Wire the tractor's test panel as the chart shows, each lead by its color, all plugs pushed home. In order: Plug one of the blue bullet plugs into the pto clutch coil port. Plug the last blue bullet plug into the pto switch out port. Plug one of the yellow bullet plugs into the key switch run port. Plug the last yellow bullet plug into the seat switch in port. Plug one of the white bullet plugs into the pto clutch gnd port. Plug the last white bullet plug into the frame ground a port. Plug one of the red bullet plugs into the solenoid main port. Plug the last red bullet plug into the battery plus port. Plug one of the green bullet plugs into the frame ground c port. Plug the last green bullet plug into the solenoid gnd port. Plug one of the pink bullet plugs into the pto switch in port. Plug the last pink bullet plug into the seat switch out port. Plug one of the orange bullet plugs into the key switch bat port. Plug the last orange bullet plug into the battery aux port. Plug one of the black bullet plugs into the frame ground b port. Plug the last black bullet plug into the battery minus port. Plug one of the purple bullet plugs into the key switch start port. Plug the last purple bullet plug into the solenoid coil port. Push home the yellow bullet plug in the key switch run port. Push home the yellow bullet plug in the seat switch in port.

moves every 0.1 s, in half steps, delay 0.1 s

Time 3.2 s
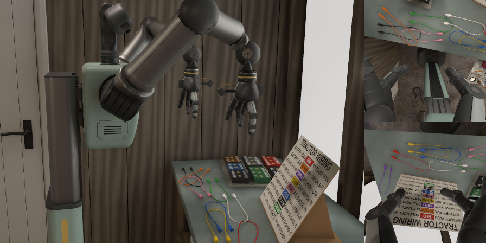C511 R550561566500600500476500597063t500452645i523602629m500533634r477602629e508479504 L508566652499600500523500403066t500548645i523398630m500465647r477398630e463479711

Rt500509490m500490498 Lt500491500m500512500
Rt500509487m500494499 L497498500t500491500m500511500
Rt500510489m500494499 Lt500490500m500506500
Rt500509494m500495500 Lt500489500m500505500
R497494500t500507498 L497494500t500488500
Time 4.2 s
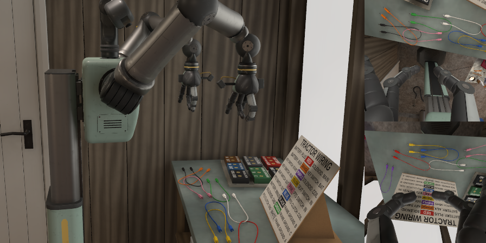C511 R549551566500600500476500597024t500477629i523602629m500519631r477602629e507470504 L508556652499600500523500403019t500524644i523398630m500488644r477398630e462470711

R498456501t500502498i500499502m500495497r500499502e502460503 L497458500e503460500
R497464500t500501500i500501500m500501500r500501500e504462502 L500464500t500499500m500499500e506462498
R497476500e508470501 L498476501t500499500m500498500e508468501
Rt500501501m500503502 L497490500t500498500m500499500
Rt500501500
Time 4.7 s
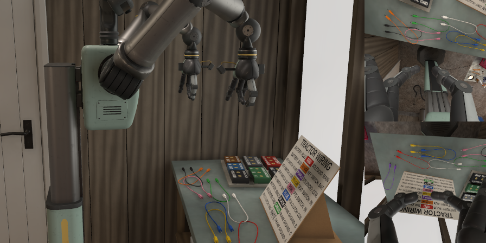C511 R549543566500600500476500597023t500478629i523603629m500519630r477603629e508461504 L508548652499600500523500403023t500522645i523402633m500482646r477402633e463461711

L497500500i500496496r500496496
hold
R497498500
R503496483500502497500 Li500494494
R516492453501506494500e475492478 Lr500496496
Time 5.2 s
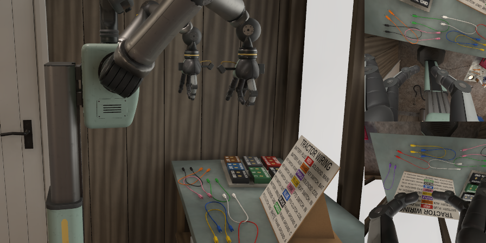C511 R550544566500600500476500597023t500479629i523602630m500519631r477602630e507462503 L508549652499600500523500403021t500520645i523402633m500482646r477402633e463462711

R523488421501508492500e460494460
R525486395502510489500e449498448 Li500496496
R520490381502512489500e444506441
R514496376503512491500e441512439 Lr500496496
R506508376504512492500e449538426
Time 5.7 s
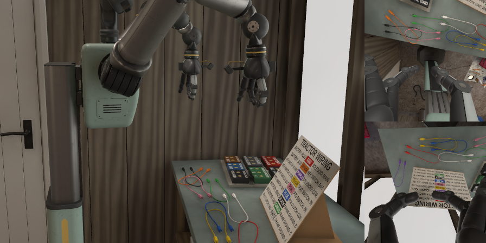C511 R557542537509600502486499599023t500479629i523602630m500519631r477602630e493462488 L508548652499600500523500403021t500520645i523401633m500482646r477402634e463462711

R498520377505510494500e456562419
R489536383507508495500 Li500496496
R481552392510506498500
R474564413512500499500 Lr500496497
R473570443510494500500e473590451
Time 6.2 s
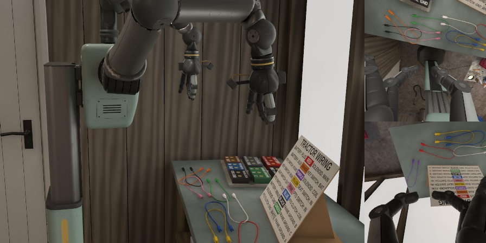C511 R555551509512599511492490599023t500479629i523602630m500519631r477602630e480487465 L508548652499600500523500403021t500520645i523402633m500482646r477403634e463462711

R472574463509492503500e477572467 Li500496496
R472582481509490503500e481566477 Lr500496496
R472598502512482504500e483552483
R473604524515474504500e493534490 Lr500496497
R474598540514472502500e509536496 Li500496496r500497498
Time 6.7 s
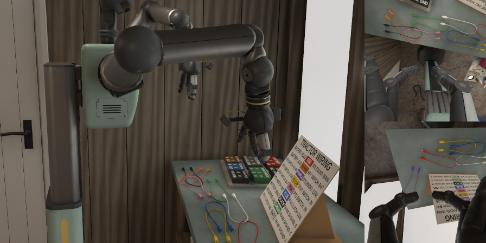C511 R548578505506596526477476594023t500479629i523602630m500519631r477602630e475502459 L508548652499600500523500403021t500520645i523402633m500482646r477400632e463462711

R479586554511470502500e525552497 Lr500496497
R481580567511466502500 Li500494494r500499499
R483572577510462500500
R485566584506458498500
R486558588505454497500e558616530 Li500496496
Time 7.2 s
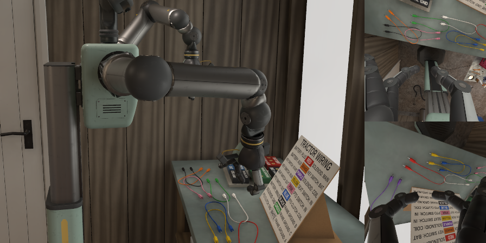C511 R544598520496594535451468581023t500479629i523602630m500519631r477602630e485525460 L508548652499600500523500403021t500520645i523401632m500482646r477398629e463462711

R485550591502452496500e565586540
R487542590498450494500e570552544
R485536584497448492500e571530546
R488532577494444492500e577512551
R489528568490440490500e582496558 Li500496496
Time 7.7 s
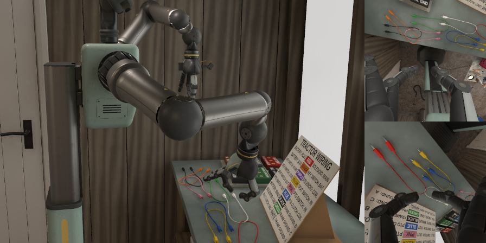C511 R541611543485594530418471550023t500479629i523602630m500519631r477602630e503538472 L508549652499600500523500403021t500520645i523402633m500482646r477398629e463462711

R492522559486436488500e582482562
R496516544483434485500e580466566
R504510527480440485500e572458565
R510504510478448486500e558458559 Li500496496
R509510499483464490500e542466546
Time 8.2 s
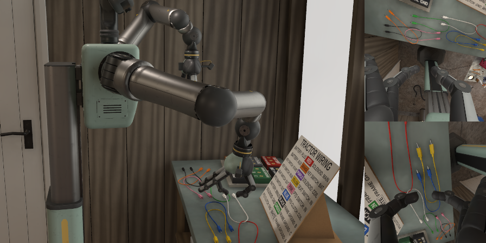C511 R541616555485599506401485498023t500479629i523602630m500519631r477602630e523530488 L508549652499600500523500403021t500520645i523402633m500482646r477398629e463462711

R503528498491482494500e522484528
R499540498e513498518
R497538500e509496513 Li500496496
R497530500e508496511 Li500494494
R498516501e506492508
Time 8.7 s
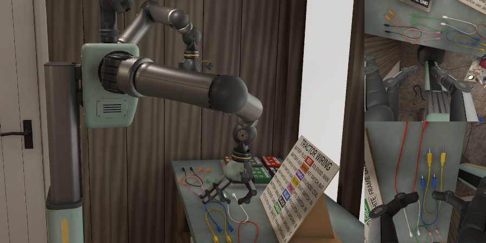C511 R542625555488599499402488487023t500479629i523602630m500519631r477602630e527527493 L508548652499600500523500403021t500520645i523402633m500482646r477398629e463461711

R497508500e505494507
Re502498503 Li500496496
hold
hold
hold
hold
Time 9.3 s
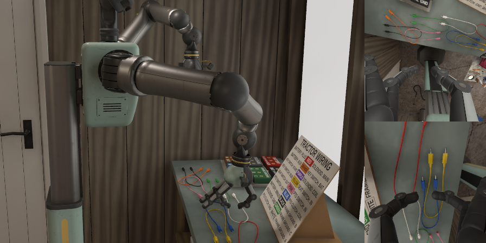C511 R542626554489599499402489487023t500479629i523602630m500519631r477602630e527526493 L508548652499600500523500403021t500520645i523402633m500482646r477398629e463461711

R498498501 Li500496496
R500498503
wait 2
Li500496496
hold
R497506502
R496520505
R494538509 Li500496496
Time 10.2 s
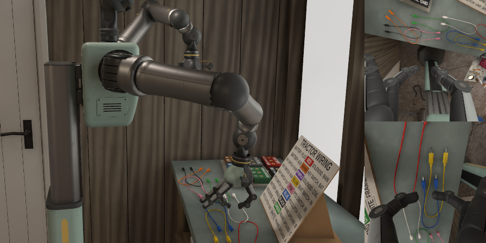C511 R542628555489599499402489487023t500479629i523602630m500519631r477602630e527527494 L508548652499600500523500403021t500520645i523402633m500482646r477398629e463461711

R494554512500500503500
R495564513
R495566511498502501500
R495560506 Li500496496
R495544503500500500500
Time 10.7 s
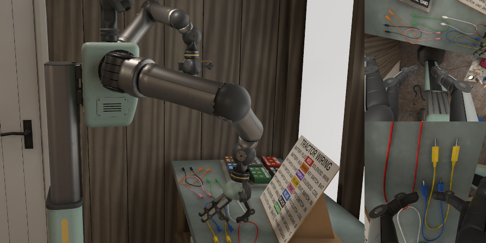C511 R542644558486599498402486488023t500479629i523602630m500519631r477602630e529536501 L508549652499600500523500403021t500520645i523402633m500482646r477398629e463461711

R498524501
R497510500
Rt500499502 Li500496496
Rt500498503
Rt500498504
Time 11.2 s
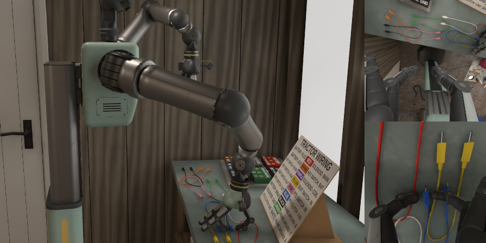C511 R542648558487599498402487488021t500481627i523602630m500519631r477602630e529538502 L508548652499600500523500403021t500520645i523403634m500482646r477398629e463461711

Rt500501503m500496500
Rt500503503m500494500 Li500496497
Rt500503502
Rt500497502m500494500
R490506500t500498501m500499499 Li500496496
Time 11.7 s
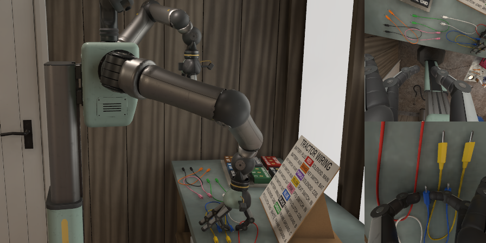C511 R542648558488599498402488488014t500483627i523602630m500514631r477602630e529537501 L508549652499600500523500403021t500520645i523401632m500482646r477398629e463461711

Rt500500501i500499500m500496498r500499500
Rt500503500i500496503m500494496r500496503 Li500496497
Rt500504500i500493505m500493496r500493505 Li500498498
Rt500498503i500504496m500501502r500504496 Li500496497
Rt500499503m500502502
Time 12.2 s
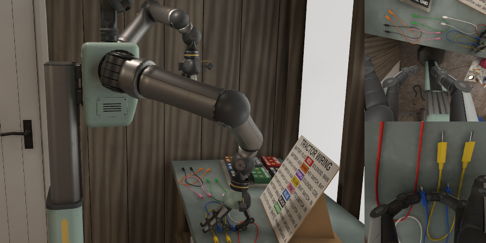C511 R542648558487599498402487488007t500483626i523593637m500508628r477593637e529538502 L508548652499600500523500403021t500520645i523399630m500482646r477398629e463461711

Rt500501502i500508493m500499500r500508493 Li500499499
Rt500502501i500503497m500496498r500503497
R493492500t500503501i500499500m500495498r500499500 Li500499499
R493464500t500502501i500499501r500499501
R497430502504498502500t500503500m500496499e499458481
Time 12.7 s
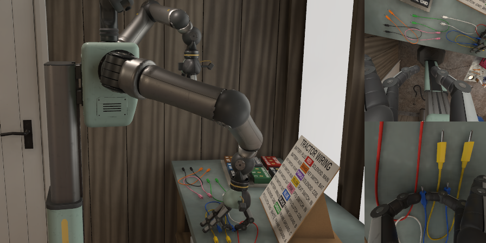C511 R541647558487599498402487488006t500484628i523594637m500508629r477594637e529536501 L508549652499600500523500403021t500520645i523399631m500482646r477398629e463461711

R499400506511494502500t500504499i500501500m500495498r500501500
R498392518518488502500t500505499i500499501m500494497r500499501
R499400540523484501500t500505498i500497502m500492496r500497502
R499418562527482501500t500505498i500495503r500495503
R501434582530480498500
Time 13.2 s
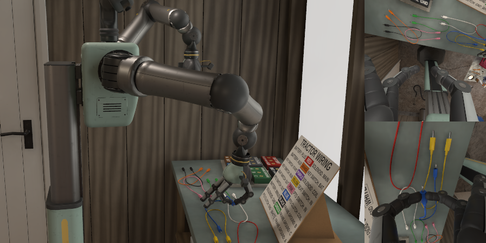C511 R541619567486598514404490474005t500485629i523591638m500508630r477591638e526525493 L508548652499600500523500403021t500520645i523399631m500482646r477398629e463461711

R500448590532480497500i500495503r500495503 L507508500496500498500
R499456593532480497500i500494504m500493496r500494504 L524524496487500495500
R499462593534480496500i500494503r500494503e511498516 L540540491476498490500
R499462596534482493500t500504498m500494497e513502518 L555556488464498486500
R500462598533482492500 L561564487451498483500
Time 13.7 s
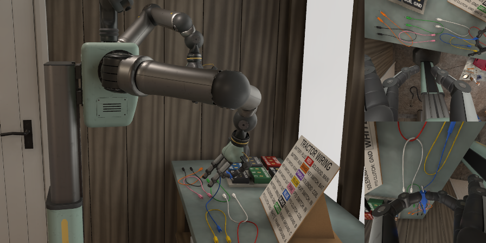C511 R542608590485591537410502457005t500485629i523583643m500508630r477583643e529524496 L515555650504599487523487404021t500520645i523399631m500481646r477398629e465471719

R499462596531484493500i500497501r500497501 L561562487446498479500
R498460599530486491500 L560562488445496480500
R496460600528486491500i500499501m500495497r500499501 L559562486445496480500e478602552
R500464588523490491500t500503499i500501500r500501500 L552568476449496479500
R501472565515494494500i500502499r500502499 L540574460455498480500
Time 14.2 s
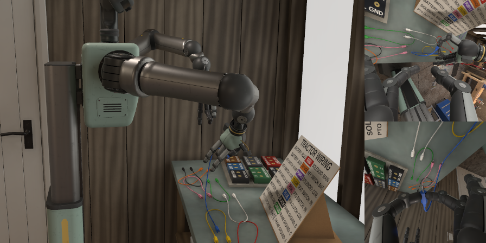C511 R542597619485579560418524447005t500485629i523581644m500508631r477581644e533527505 L534574644521577439519436426021t500520645i523399631m500481646r477398629e461498734

R497484538510496498500i500502499r500502499 L522570451464498486500
R499490516 L498548452480498492500
Ri500502499r500502499 L485526461
Ri500502499r500502499 L487508478
L494500492
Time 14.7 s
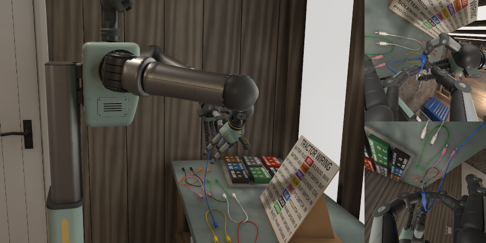C511 R542595625484576563420527447005t500485629i523583643m500508631r477583643e534528508 L535585634526564428515423438021t500520645i523399631m500481646r477398629e464510735

hold
hold
Ri500501499r500501499
hold
R498498497 L498498497
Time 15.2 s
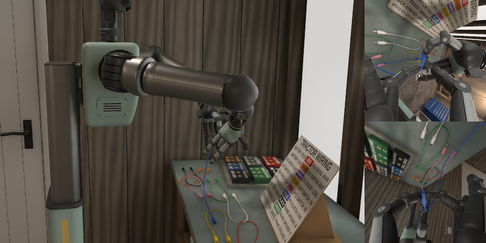C511 R542595625484576563420527447005t500485629i523584642m500508631r477585642e534528508 L535585634527564428515423438021t500520645i523399631m500481646r477398629e464511735

hold
R498498497 L499500498
hold
hold
L501506494
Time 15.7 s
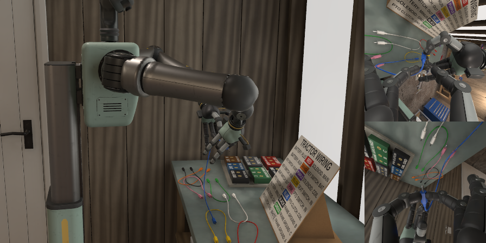C511 R542595624484576563420527447005t500485629i523585641m500508631r477585641e534528507 L535586633527564428515423438021t500520645i523399631m500481646r477398629e464511735

L504516488
L509524482499500498500
R499500498 L512528479
L512522482
L508512487
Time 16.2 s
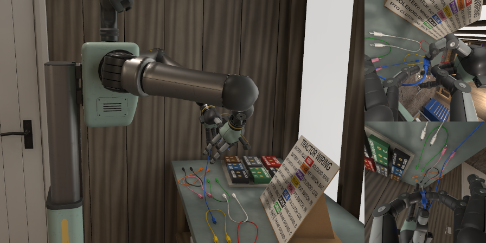C511 R543595624484576563420527447005t500485629i523585641m500508631r477585641e534528507 L538592629527563427515423438021t500520645i523399631m500481646r477398629e470514732

L503504493
hold
hold
hold
L498498497t500498500m500501500
L499500496t500495500m500504500
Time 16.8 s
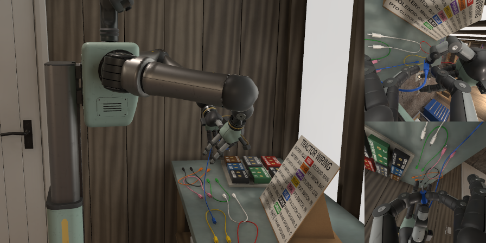C511 R542595624484576563420527447005t500485629i523585641m500508631r477585641e534528507 L539592629527563427515423438021t500520645i523399631m500481646r477398629e471515731

Lt500495500
Lt500495500m500504500
Lt500495500m500504500
Lt500495500m500504500
Lt500500499m500504500
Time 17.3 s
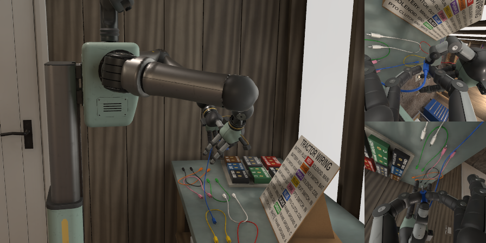C511 R542595624484576563420527447005t500485629i523585641m500508631r477585641e534528507 L539593628527563427515423438010t500515645i523399631m500487646r477398629e471515731

Ri500501499m500496498r500501499 Lm500505500
Lt500489495i500500499m500514493r500502502
Ri500502499 Lt500477490i500503502m500528484r500505504
Rr500501500 Lt500470484i500506505m500537474r500506505
Li500506504r500506505
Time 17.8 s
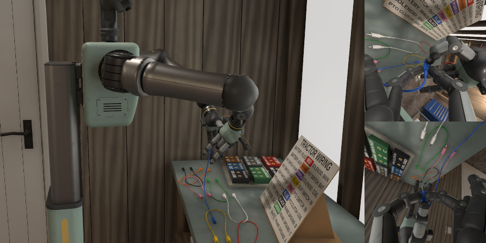C511 R542595624484576563420527447005t500485629i523587640m500508631r477586641e534528507 L539593628527563427515423438005t500512644i523405635m500490646r477402633e471515731

Ri500501500r500501500 Li500504503m500537474r500506505
Rt500502499m500497498 Li500503502r500506505
Rt500501500m500499500 Li500501501r500507505
Rt500499500i500499500m500501500
Rr500499500
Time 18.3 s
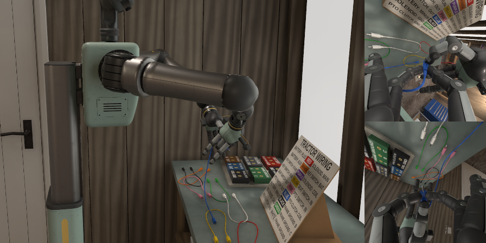C511 R542595624484576563420527447006t500485629i523588640m500508631r477587640e534528507 L539593628527563427515423438004t500512644i523411640m500490646r477410639e471515731

Rt500499500m500501500 Lr500502501
Rt500498500m500502500 Lr500502501
Rt500496500m500504500 Lr500503502
Rt500494500i500505497m500509500r500506497 Lr500504502
Ri500509494m500509500r500511493
Rt500497500i500510493r500512492
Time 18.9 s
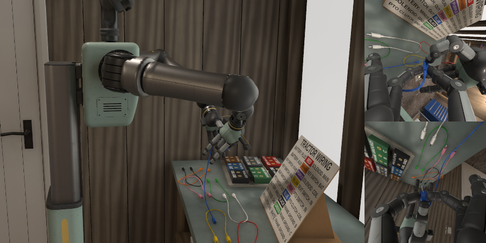C511 R543595624484576563420527447017t500480629i523589639m500514631r477590639e534528507 L539593628527563427515423438004t500512644i523411640m500490646r477415642e471515731

Rt500500499i500509494r500510493 Lr500502501
Rt500501500i500507495r500506495 Lr500503501
R499496496i500505496r500503497
R512490475r500503498 Lr500503501
R524484447499500498500i500502498r500503498 Lr500503501
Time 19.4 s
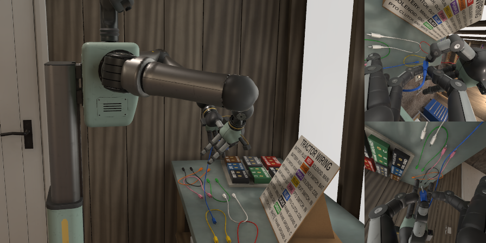C511 R543595624484576563420527447022t500479629i523601631m500519631r477599633e533527506 L539593628527563427515423438004t500512644i523411640m500490646r477419644e471515731

R527482413495502496500i500503497r500504497
R523482389490504492500
R511484383482506488500e461464434
R498490385475508486500e460464443 Le507494495
R491494389473508482500e461470447
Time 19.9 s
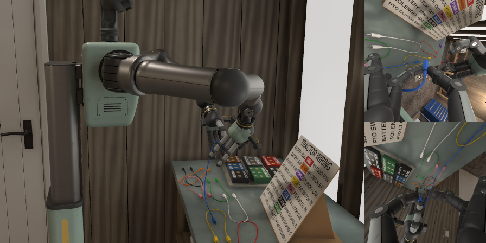C511 R549591597492583555420528448022t500479629i523600631m500519631r477602629e523520488 L539593628527563427515423438004t500512644i523411640m500490646r477422645e471514731

R487496394470510482500
R487496394468510478500
R487496394465510478500
R487496394466512480500
R487496394468512478500
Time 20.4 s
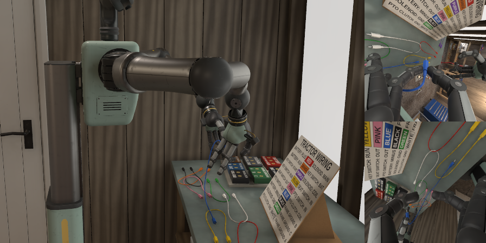C511 R547590567514594530420528447022t500479629i523600631m500519631r477603629e512515476 L539593628527563427515423438004t500512644i523411640m500490646r477422645e472513731

R487498394468510478500
R488496392468510478500e465484474
R489496390470510482500e458480471
R491496392474508484500e448492468
R490498412482506488500e449498472
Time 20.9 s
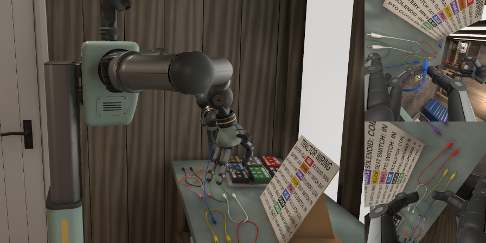C511 R544590537533595502420529447022t500479629i523600631m500519631r477603629e499513467 L539593628527563427515423438004t500512644i523411640m500490646r477422645e472514731

R492498440488504494500e462492480 L497498500
R497498471493502497500
hold
hold
hold
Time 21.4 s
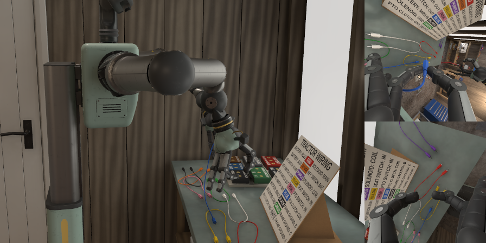C511 R543590526537593495420529447022t500480629i523600631m500519631r477603629e493512464 L539593628527563427515423438004t500512644i523411640m500490646r477422645e471514731

R496498501
hold
hold
L497476485502508499500
L494452467503514498500
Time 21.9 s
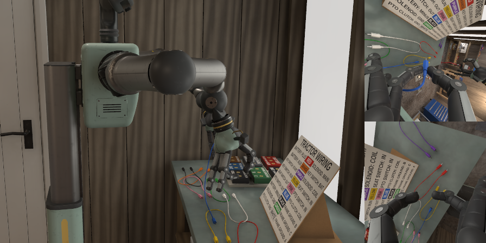C511 R543590526537593494420528447022t500480629i523600631m500519631r477603629e493512464 L539592628526563427514423438004t500512644i523411640m500490646r477422645e472513730

L495428450504520495500
L493412437504524492500e536446468
L492406432502522489500
L491404431498522487500
L490406434495522486500t500474485i500501500m500538473
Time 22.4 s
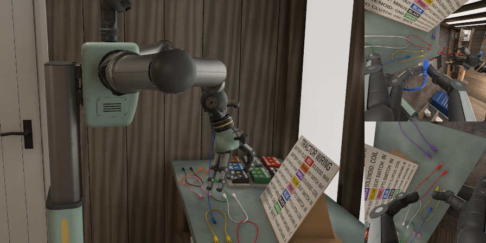C511 R543590526537593494420528447022t500480629i523600631m500519631r477603629e493511464 L537571612517564425496424435004t500512644i523411640m500490646r477422645e480501723

L490406436494518485500
L490404436492518481500e517460471
L489406435492516481500i500504502
L490404434491514480500i500506503
L490406436491514480500
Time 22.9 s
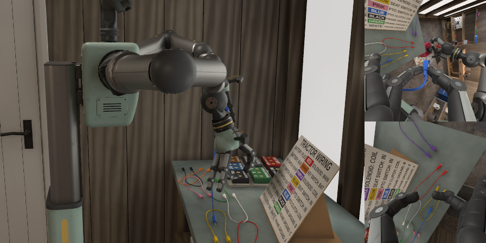C511 R543590526537593494420528447022t500480629i523600631m500519631r477603629e493511464 L535546594513557419474423442004t500512644i523414641m500490646r477422645e484491716

L488400448491514480500i500505503
L485396464491510480500i500505502
L479400505495506479500e468464510
L474416540499502481500e447466529
L478460545503500491500
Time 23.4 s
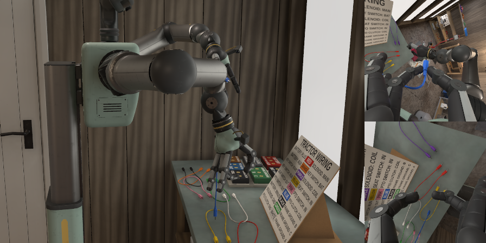C511 R544590526537593494420528447022t500480629i523600631m500519631r477603629e493511464 L532519586516549414454427449004t500512644i523422645m500490646r477422645e479481716

L487508531506500501500
L496524512
L501520502
L500516500
L496514501
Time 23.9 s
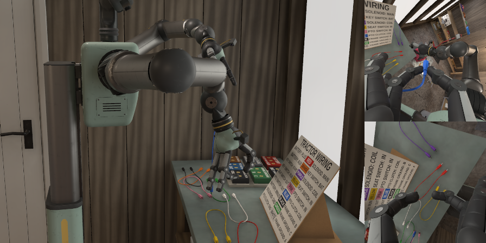C511 R544590526537593494420528447022t500480629i523600631m500519631r477603629e493511464 L531521591516551416453429448004t500512644i523422645m500490646r477422645e477482718

L492512503
L493514505
L497516502
L498516501
L498516501
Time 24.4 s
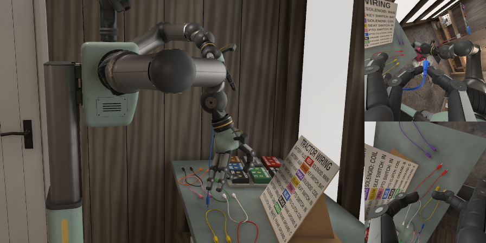C511 R543590526537593494420528447022t500480629i523600631m500519631r477603629e493511464 L530525591516551416453429448004t500512644i523422645m500490646r477422645e478484718

L499518506
L506524523
L515530543500498503500
L526540562501492509500
L534552576502488513500e478524525
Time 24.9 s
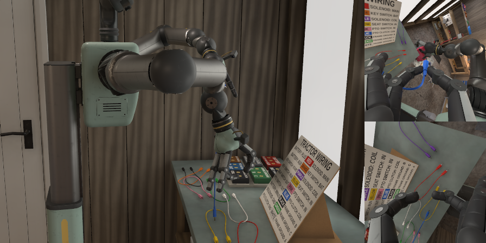C511 R543590526537593494420528447022t500480629i523600631m500519631r477603629e493511464 L533532597517552416455428447004t500512644i523422645m500490646r477422645e476490722

L535556578501484516500
L535554575503482518500
L536556573502480520500
L536558570503480522500
L536560565503478522500
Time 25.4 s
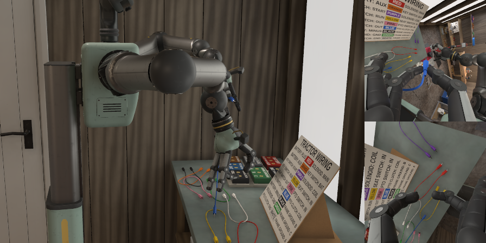C511 R543590526537593494420528447022t500480629i523600631m500519631r477603629e493512464 L545549619521557420480423440004t500512644i523422645m500490646r477422645e471497728

L536562563502478520500
L540566560502478520500
L540570557501478519500e512522499
L541572555501480516500e515522497
L539570553502482513500e519522492
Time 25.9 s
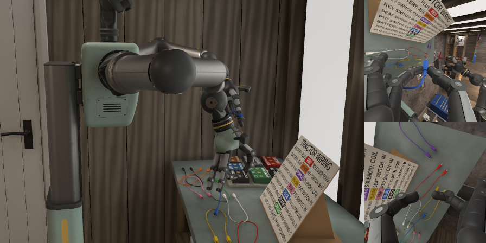C511 R543590526537593494420528447022t500480629i523600631m500519631r477603629e493511464 L556568635525562426507422437004t500512644i523422645m500490646r477422645e473503728

L529556541502486510500
L518534526501492504500
L508518514
L499504506500498500500
hold
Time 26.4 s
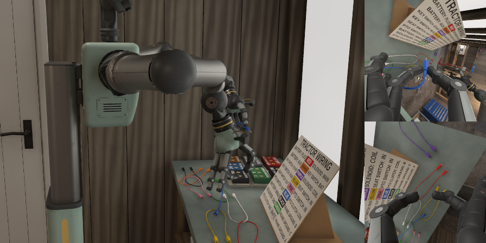C511 R543590526537593494420528447022t500480629i523600631m500519631r477603629e493512464 L561577642527564428515423438004t500512644i523422645m500490646r477422645e475506728

hold
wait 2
L498498501
hold
hold
R501504529504506502500
